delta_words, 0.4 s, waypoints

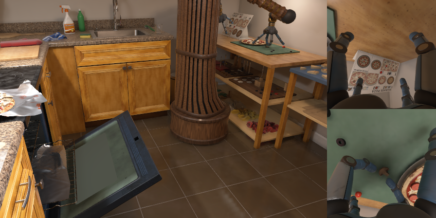R 1034 516 2568, 0 100 0, 8 0 100, 44, tips 0 -32 163, 146 0 157, 0 32 162, -143 0 160. L 668 407 3018, 36 81 47, -91 41 -2, 195, tips 0 110 179, 110 0 179, 0 -110 179, -110 0 179. Base. Camera 1353, 0 43 90, 100 0 0

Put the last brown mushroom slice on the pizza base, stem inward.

R right 1 down 4 away 9 cw 6 close 1t500500500i500500501m500500501r496500496 L right 0 B500500500
